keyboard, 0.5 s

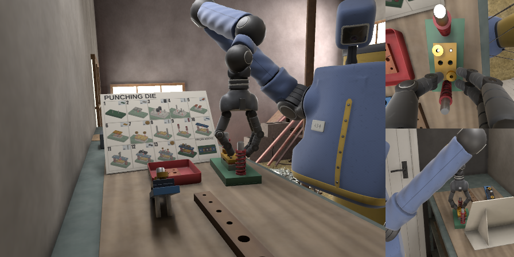R 132 186 777, 0 100 0, 100 0 6, 26, tips 0 -25 177, 15 23 178, -15 23 178. Camera 281, 0 15 99, 100 3 0

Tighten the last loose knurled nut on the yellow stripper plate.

> d2 f2 s2 q36 x14 thumb 0 8 1 index 0 -7 0 middle 0 -6 1
